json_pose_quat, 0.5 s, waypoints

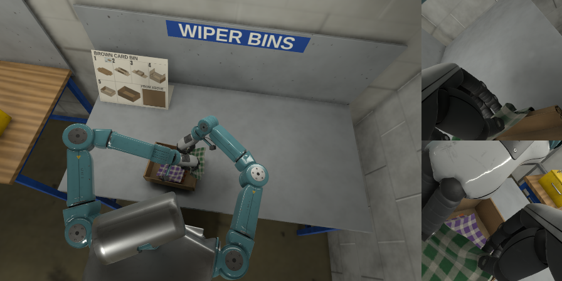R 492 19 981, 1 -1 -100, -42 91 -1, 0, tips 16 41 122, 20 56 124, 4 55 123. L 411 -18 981, 1 -2 -100, -41 91 -2, 3, tips 13 -40 123, 22 -58 125, 5 -57 125. Base. Camera 82 -134 1978, 44 5 -90, 20 -98 5
{"right": {"position": [0.492, 0.019, 0.981], "rotation": [0.002, -0.217, 0.976, -0.007], "gripper": 0.000, "thumb": [0.016, 0.041, 0.122], "index": [0.020, 0.056, 0.124], "middle": [0.004, 0.055, 0.123]}, "left": {"position": [0.411, -0.018, 0.981], "rotation": [0.004, -0.210, 0.978, -0.011], "gripper": 0.003, "thumb": [0.013, -0.040, 0.123], "index": [0.022, -0.058, 0.125], "middle": [0.005, -0.057, 0.125]}, "base": [0.000, 0.000, 0.000]}

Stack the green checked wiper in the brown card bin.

{"right": {"position": [0.495, 0.031, 0.974], "rotation": [-0.001, -0.119, 0.993, -0.022], "thumb": [0.017, 0.055, 0.117], "index": [0.020, 0.046, 0.120], "middle": [0.004, 0.052, 0.122]}, "left": {"position": [0.408, 0.011, 0.974], "rotation": [0.003, -0.111, 0.993, -0.027], "gripper": 0.000, "thumb": [0.017, -0.057, 0.116], "index": [0.021, -0.046, 0.120], "middle": [0.005, -0.051, 0.122]}}
